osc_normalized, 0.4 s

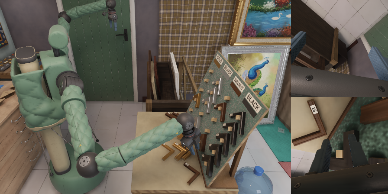R 557 -904 873, 30 -17 -94, 93 29 24, 31. L 609 376 1240, 0 0 -100, 0 100 0, 110. Base. Camera -27 -1444 1689, 40 75 -54, 88 -47 -1

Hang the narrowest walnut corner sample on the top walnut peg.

[-0.145, 0.084, -0.355, 0.207, 0.370, -0.001, 0.44, 0.000, 0.000, 0.000, 0.000, 0.000, 0.000, -1.00, 0.000, 0.000, 0.000]
